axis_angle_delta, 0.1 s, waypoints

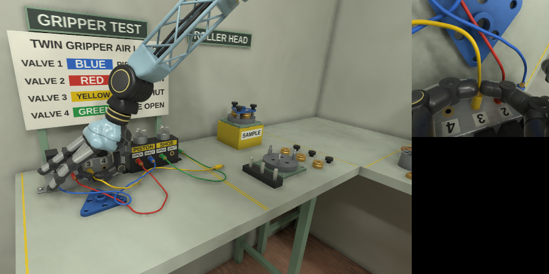R 923 -91 33, 32 27 -91, 35 86 38, 0, tips 0 -15 157, 30 95 176, 0 8 160, -30 105 172. Camera 417 326 369, 37 -87 -33, -91 -41 5

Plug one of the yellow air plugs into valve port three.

position: -0.2 0.1 0.1; rotation: -0.44 -0.47 0.77 0.8; gripper: 0.1; thumb: 0.0 -0.3 0.0; index: 0.0 1.8 -1.0; middle: 0.0 0.3 -0.2; ring: 0.0 0.9 -0.7
